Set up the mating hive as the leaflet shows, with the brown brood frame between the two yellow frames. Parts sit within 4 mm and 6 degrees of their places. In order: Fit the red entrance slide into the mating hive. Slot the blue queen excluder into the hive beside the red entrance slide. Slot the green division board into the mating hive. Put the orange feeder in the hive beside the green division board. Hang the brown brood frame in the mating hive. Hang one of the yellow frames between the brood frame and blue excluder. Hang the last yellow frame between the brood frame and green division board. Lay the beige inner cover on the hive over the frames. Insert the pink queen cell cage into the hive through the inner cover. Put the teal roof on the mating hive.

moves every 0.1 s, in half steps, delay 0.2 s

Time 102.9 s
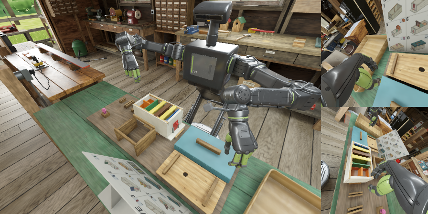C539 R458600436500600499535499406027t515526625i524567626m506568626r490541565l478539559e451575528 L555621320495600498485502599027t515475624i524433625m506432625r490460566l478461560e630586363

L465542467498452502500t499505501i500496501m500497501r500500501l500500501
L465544467498452504500
L465544467498454504500t499505502m500497501
L469542471498458502500t500502501
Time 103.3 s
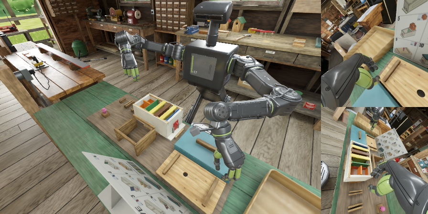C539 R457599437500600500533500406027t515526625i524567626m506568626r490541566l478539559e452576530 L547631312494600495450501587022t515471623i523434625m507434624r490460565l479461559e612590361

L473540475500464502500
L483532481500472502500
L492522492498484502500
L498514496498494502500
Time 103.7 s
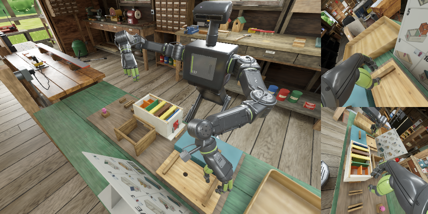C539 R457599437500600500534500406027t515526625i524567626m506568626r490541566l478539559e452576530 L540640306494600494427500568027t515474624i523432625m507432625r490460566l479461560e593593363

hold
hold
L502496502500500500500
hold
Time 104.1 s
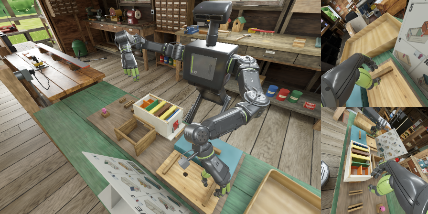C539 R457599437500600500534500406027t515526625i524567626m506568626r490541566l478539559e452576530 L539643305494600493424500564027t515474624i523432625m507432625r490460566l479461560e589595364

hold
hold
R504498500
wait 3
R502498500 L510512500
L516526502
L514534502
